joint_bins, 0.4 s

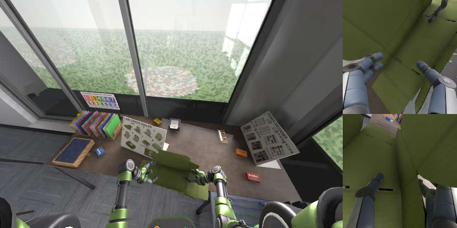R joints 19 -1 67 46 -97 -47, 445 -129 41, 51 79 -35, 82 -31 49, 59, tips 0 -46 153, 12 41 146, -12 20 146. L joints 6 -11 101 36 -105 -7, 433 115 110, 48 -54 -69, -88 -27 -40, 72, tips 0 45 146, 12 -44 147, -12 -44 147. Torso joints 762. Base. Camera 112 -1 974, 73 -2 -68, -2 -100 0

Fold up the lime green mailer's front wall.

128 128 128 128 128 128 118 128 128 128 128 128 128 128 128 128 102 145 102 137 135 194 146 128 128 128 128 128 128 128 128 128 128 128 128 128
